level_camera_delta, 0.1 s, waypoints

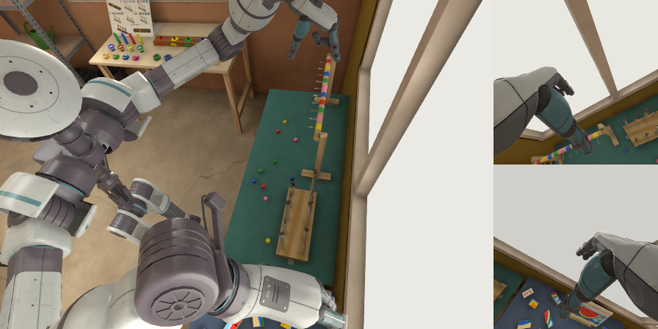R 6 508 50, 0 100 0, 97 0 -26, 119, tips 21 -14 152, 30 130 154, 6 130 155. L 140 497 689, 1 100 -1, -97 1 25, 80, tips 22 13 152, 22 -121 156, 8 -54 93. Base. Camera 1253, -11 83 54, 99 13 0

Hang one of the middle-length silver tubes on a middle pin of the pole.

R500500499500500499500t500500500 L487560474490486494484t500486502i500508499m500500500 B500500500
